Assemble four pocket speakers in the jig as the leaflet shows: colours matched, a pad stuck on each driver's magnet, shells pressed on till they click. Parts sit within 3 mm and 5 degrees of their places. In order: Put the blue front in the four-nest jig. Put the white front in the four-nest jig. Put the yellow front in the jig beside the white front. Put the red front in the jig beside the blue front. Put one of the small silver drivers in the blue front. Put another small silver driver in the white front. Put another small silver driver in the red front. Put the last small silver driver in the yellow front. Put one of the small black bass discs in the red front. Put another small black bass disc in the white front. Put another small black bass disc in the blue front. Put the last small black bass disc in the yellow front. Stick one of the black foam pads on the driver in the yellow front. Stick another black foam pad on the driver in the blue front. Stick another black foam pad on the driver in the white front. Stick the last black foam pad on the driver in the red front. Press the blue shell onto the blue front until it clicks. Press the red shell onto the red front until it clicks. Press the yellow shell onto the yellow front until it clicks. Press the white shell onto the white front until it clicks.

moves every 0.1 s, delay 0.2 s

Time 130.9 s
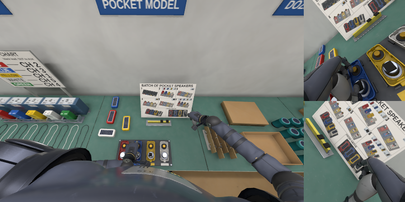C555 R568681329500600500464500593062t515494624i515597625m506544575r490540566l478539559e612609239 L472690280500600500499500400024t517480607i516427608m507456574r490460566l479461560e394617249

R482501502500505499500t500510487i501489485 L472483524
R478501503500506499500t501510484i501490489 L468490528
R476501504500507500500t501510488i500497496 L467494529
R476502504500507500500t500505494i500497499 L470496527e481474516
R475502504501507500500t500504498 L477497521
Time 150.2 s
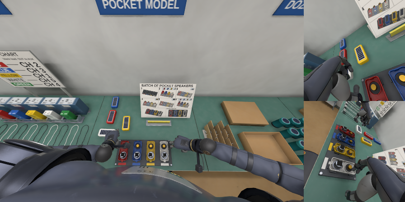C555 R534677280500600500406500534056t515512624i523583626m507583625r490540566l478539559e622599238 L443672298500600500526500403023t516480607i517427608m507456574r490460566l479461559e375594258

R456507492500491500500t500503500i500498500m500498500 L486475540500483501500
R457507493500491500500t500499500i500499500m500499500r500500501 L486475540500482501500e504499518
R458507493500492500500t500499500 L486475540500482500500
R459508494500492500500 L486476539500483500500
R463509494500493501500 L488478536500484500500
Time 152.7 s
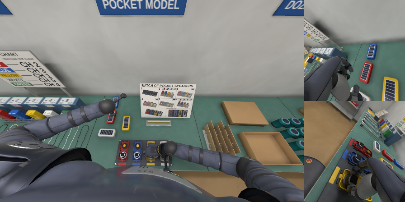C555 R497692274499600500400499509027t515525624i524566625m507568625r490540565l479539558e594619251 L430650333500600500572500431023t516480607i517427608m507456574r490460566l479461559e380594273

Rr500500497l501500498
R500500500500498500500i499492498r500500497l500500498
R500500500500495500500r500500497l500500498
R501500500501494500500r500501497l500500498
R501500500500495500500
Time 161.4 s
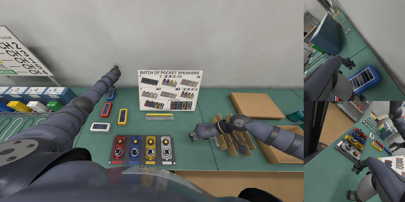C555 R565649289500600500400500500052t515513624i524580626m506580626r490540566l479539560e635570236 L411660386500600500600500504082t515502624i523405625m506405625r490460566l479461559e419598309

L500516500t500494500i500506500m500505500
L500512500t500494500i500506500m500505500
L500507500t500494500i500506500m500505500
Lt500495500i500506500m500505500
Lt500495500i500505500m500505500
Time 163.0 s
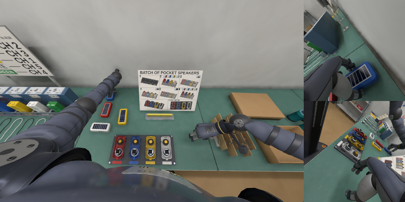C555 R565649289500600500400500500052t515513624i524580626m506580626r490540566l479539560e635570236 L411667386500600500600500504052t515487624i524420625m506420625r490460563l479461556e422599310

Lr500500497l500500498
hold
Lr499499498l500499498
hold
L500498500
L500489500r500499499l500499499
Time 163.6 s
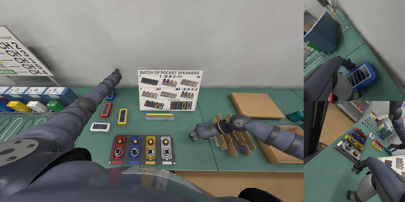C555 R565649289500600500400500500052t515513624i524580626m506580626r490540566l479539560e635570236 L411667386500600500600500504052t515487624i524420625m506420625r490459558l479460552e422599310

L500478499
L501469493500505500500
L503467486500510500500r500499499
L504477479500515500500
L506490475499518500500
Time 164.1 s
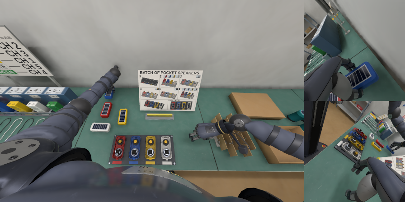C555 R565649289500600500400500500052t515513624i524580626m506580626r490540566l479539560e635570236 L412656384500600501600500499052t515487624i524420625m506420625r490458557l478459551e417599307

L507498474499519500500e467501474
L507499474499519500500
L507500474499519500500
L508500475500519499500
L508500475500519499500
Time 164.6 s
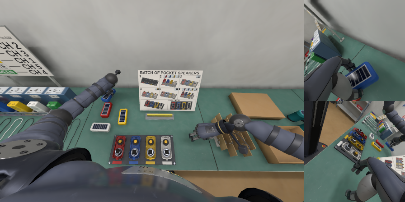C555 R565649289500600500400500500052t515513624i524580626m506580626r490540566l479539560e635570236 L415652371499600500594501466051t515487624i524420625m506420625r490458556l478458551e399600294

L508500475500519500500
L509500476499520500500
L509500476499519499500
L509500476500519499500
L509500476500519500500t502463490
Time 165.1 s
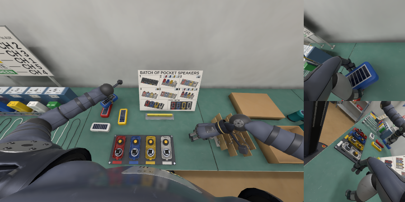C555 R565649289500600500400500500052t515513624i524580626m506580626r490540566l479539560e635570236 L420652358499600500576500435051t515487624i524420625m506420625r490458556l478458551e386597282

L510500476500519500500
L510500477500519499500
L510500477500519499500e485478490
L511499477500519500500
L511499477500519500500
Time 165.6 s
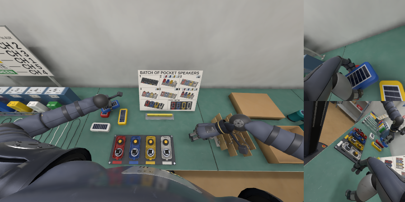C555 R565649289500600500400500500052t515513624i524580626m506580626r490540566l479539560e635570236 L426652344500600500545500411051t514487624i524420625m506420625r490458556l478458551e374586272

L511500477499519500500
L512500478499519500500
L512500478500519500500
L512500478500519499500
L513500478500519499500
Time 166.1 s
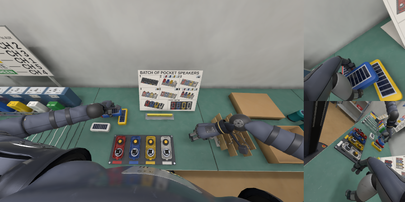C555 R565649289500600500400500500052t515513624i524580626m506580626r490540566l479539560e635570236 L432652333500600500514500401051t514487624i524420625m506420625r490458556l478458551e370578269

L513500478500519500500
L513500479500519500500
L514500479500519500500
L514499479500519500500
L514500479499519500500
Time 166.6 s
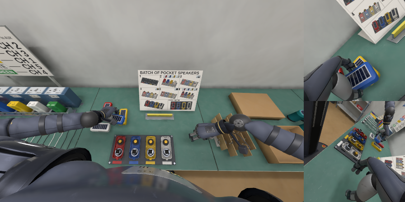C555 R565649289500600500400500500052t515513624i524580626m506580626r490540566l479539560e635570236 L439652320500600501474500403051t514487624i524420625m506420625r490458556l478458551e366569266

L515500479499519499500
L516500479500519499500
L515500480500519500500
L515499480500519500500
L516499480500519500500
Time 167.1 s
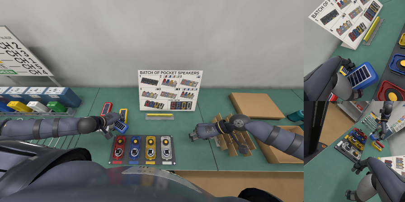C555 R565649289500600500400500500052t515513624i524580626m506580626r490540566l479539560e635570236 L447652310500600500445500417051t514487624i524420625m506420625r490458556l478458551e366566265

L516500480500519500500
L517500480499519500500
L517499481499519499500
L518499481500519499500
L518500481500519500500
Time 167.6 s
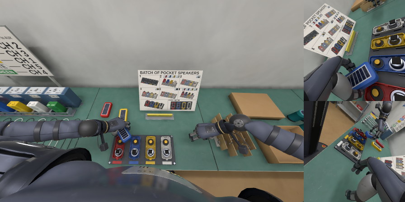C555 R565649289500600500400500500052t515513624i524580626m506580626r490540566l479539560e635570236 L456652299500600500419500441051t514487624i524420625m506420625r490458556l478458551e366568266

L518500481500519500500
L518500482500520500500
L518500482500520500500
L519500482500519500500
L518501483500517500500
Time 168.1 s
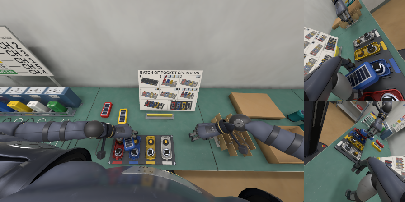C555 R565649289500600500400500500052t515513624i524580626m506580626r490540566l479539560e635570236 L466652288500600500402500478051t514487624i524420625m506420625r490458556l478458551e369576269

L515504486500514500500
L510507491499510500500
L505505495499505500500
hold
hold
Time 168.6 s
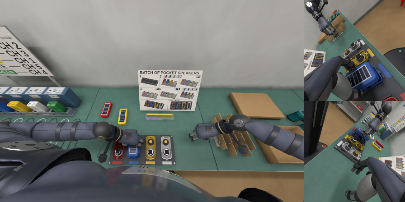C555 R565649289500600500400500500052t515513624i524580626m506580626r490540566l479539560e635570236 L473654282500600500400500500051t514487624i524420625m506420625r490458556l478458551e373583273

hold
L500504499
L500509498500499500500
L500511498
L500510499
L500508500
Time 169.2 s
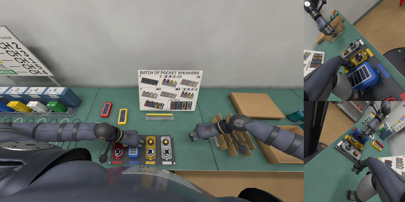C555 R565649289500600500400500500052t515513624i524580626m506580626r490540566l479539560e635570236 L473656281500600500400500500051t514487624i524420625m506420625r490458556l478458551e374585273

L500506500
L500506500
L500507500
L500507500
L499508500
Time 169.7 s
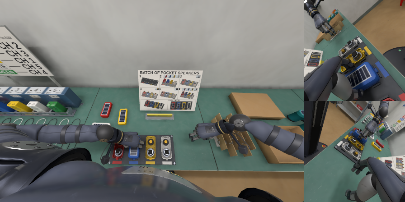C555 R565649289500600500400500500052t515513624i524580626m506580626r490540566l479539560e635570236 L473661281500600500400500499051t514487624i524420625m506420625r490458556l478458551e375587272

L499511500
L499512500t504462490i499518497m500517496
L498512500
hold
hold
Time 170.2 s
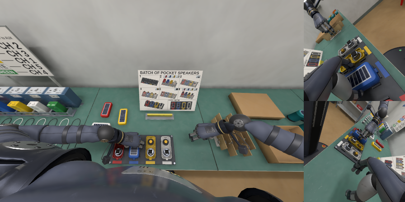C555 R565649289500600500400500500052t515513624i524580626m506580626r490540566l479539560e635570237 L474662281500600500400500499051t514489624i524422625m506422625r490458556l478458551e375588273

L498511500
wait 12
L498506500t502476497i499510499m500510498
L498502500t500496500i500502500m500502500
L498500500t500501500i500499500m500499500
L498499500t500502500i500498500m500498500
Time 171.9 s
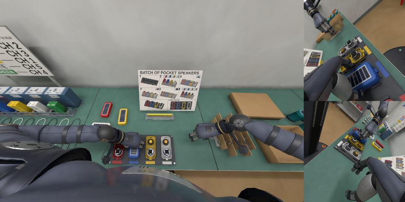C555 R565649289500600500400500500052t515513624i524580626m506580626r490540566l479539560e635570236 L474662281500600500400500499052t514489624i524421625m506421625r490458556l478458551e375588272

L499498500t500503500i500497500m500497500
L499496500t500506500i500494500m500495500r500501501l500501501
R500500500 L498488502t501512500i500486500m500486500r500503503l500501504
L495481506t501510500r500502506l500501503
L484483518t501506500l501501506
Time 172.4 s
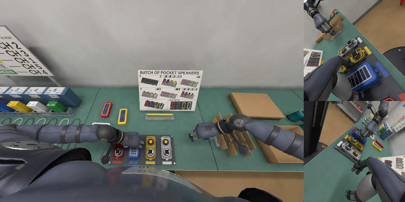C555 R565649289500600500400500500052t515513624i524580626m506580626r490540566l479539560e635570236 L473659281500600500400500499069t514497624i524413625m506413625r490459557l478459553e374586272

L473488529t500501500r500500503
L467494536r500500502l501501504
L466498538t500499500r500500502
L465501538500501500500r500500502
L465501538r500500502
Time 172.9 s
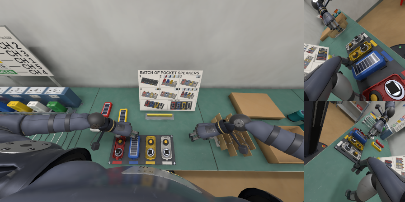C555 R565649289500600500400500500052t515513624i524580626m506580626r490540566l479539560e635570236 L459653296500600500400500500082t515502624i524405625m506405625r490460564l479461559e369570273

L466500538
L466500538
L465500538500501500500
L465500538
L466500537
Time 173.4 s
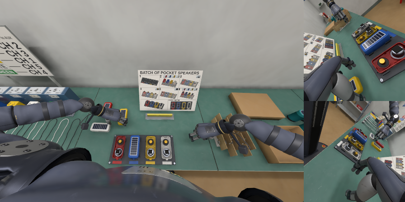C555 R565649289500600500400500500052t515513624i524580626m506580626r490540566l479539560e635570236 L440653317500600500400500501082t515502624i524405625m506405625r490460565l479461559e368566272

L466501537
L466501538500501500500e506507512
L466501538
L467504537
L470509532
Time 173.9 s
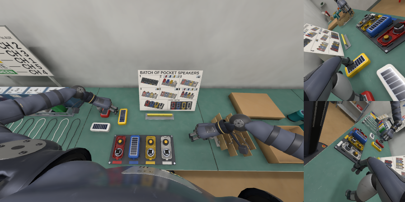C555 R565649289500600500400500500052t515513624i524580626m506580626r490540566l479539560e635570236 L423653335501600500400501502082t515502624i524405625m506405625r490460565l479461559e370568276

L480515522
L489517512
L495512505
hold
hold
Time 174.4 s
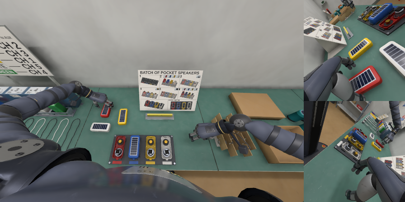C555 R565649289500600500400500500052t515513624i524580626m506580626r490540566l479539560e635570236 L412660348501600499400501502082t515502624i524405625m506405625r490460565l479461559e376577283

hold
L500508500501501501500t500495500i499506500m500505500
L501516499t500494500i499507500
L501516499i500506500m500505500
L500512500t500495500i500506500m500505500
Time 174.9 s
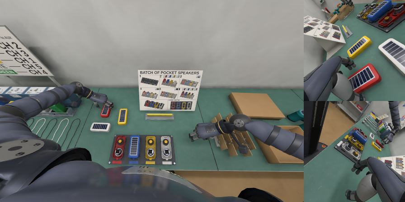C555 R565649289500600500400500500052t515513624i524580626m506580626r490540566l479539560e635570236 L412662348500600501400500503076t515499624i524408625m506407625r490460565l479461559e376577284

L500507500t500495500i500506500m500505500
Lt500495500i500506500m500505500
Lt500495500i500506500m500505500
Lt500495500i500506500m500505500
Lt500495500m500505500
